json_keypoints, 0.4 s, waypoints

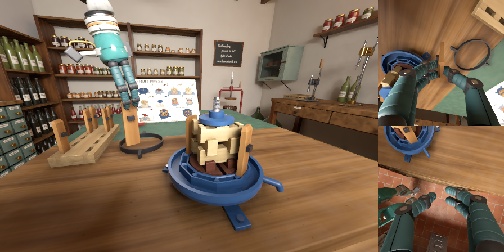R 440 -217 203, 21 34 -92, 82 -58 -3, 17, tips 0 -18 146, 12 17 147, -12 17 147. L 460 326 195, 18 -9 -98, 51 86 1, 5, tips 0 11 145, 12 -11 147, -12 -11 146. Base. Head 24 17. Camera 193 38 242, 87 39 -30, 41 -91 0
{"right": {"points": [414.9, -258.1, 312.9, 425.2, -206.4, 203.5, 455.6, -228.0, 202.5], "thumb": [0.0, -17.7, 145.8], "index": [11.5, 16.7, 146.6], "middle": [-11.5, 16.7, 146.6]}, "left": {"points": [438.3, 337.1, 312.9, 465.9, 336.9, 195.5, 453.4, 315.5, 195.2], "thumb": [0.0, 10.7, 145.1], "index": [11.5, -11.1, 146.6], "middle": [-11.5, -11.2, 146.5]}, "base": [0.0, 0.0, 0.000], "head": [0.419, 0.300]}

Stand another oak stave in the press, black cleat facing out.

{"right": {"points": [414.7, -258.2, 312.8, 425.0, -206.4, 203.4, 455.5, -228.0, 202.5], "thumb": [0.0, -17.1, 145.7], "index": [11.5, 16.8, 146.6], "middle": [-11.5, 16.3, 146.6]}, "left": {"points": [414.7, 226.8, 317.7, 432.8, 209.7, 199.9, 415.1, 200.4, 200.2], "thumb": [0.0, -3.3, 138.6], "index": [11.5, 0.8, 141.6], "middle": [-11.5, -1.1, 142.2]}, "base": [-0.1, 0.1, 0.000], "head": [0.417, 0.300]}
